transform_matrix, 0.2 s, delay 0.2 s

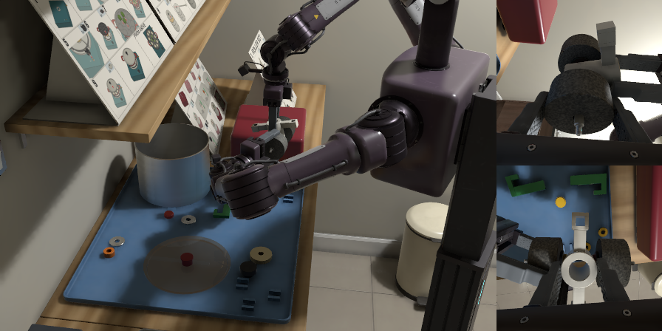R 456 -2 235, 0 -1 -100, 37 -93 1, 41. L 429 39 185, -11 -99 1, 0 1 100, 72. Base. Camera -269 1296 1008, 45 -72 -52, -85 -53 1
right matrix: 0.930 0.367 0.000 0.456 0.367 -0.930 -0.006 -0.002 -0.002 0.005 -1.000 0.235; gripper: 0.041
left matrix: 0.994 -0.001 -0.109 0.429 -0.109 0.008 -0.994 0.039 0.002 1.000 0.008 0.185; gripper: 0.072
base: 0.000 0.000 0.000

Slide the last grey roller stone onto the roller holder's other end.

right matrix: 0.930 0.367 -0.001 0.455 0.367 -0.930 -0.009 -0.002 -0.004 0.009 -1.000 0.238; gripper: 0.031
left matrix: 0.994 -0.002 -0.108 0.429 -0.108 0.010 -0.994 0.039 0.003 1.000 0.010 0.186; gripper: 0.086
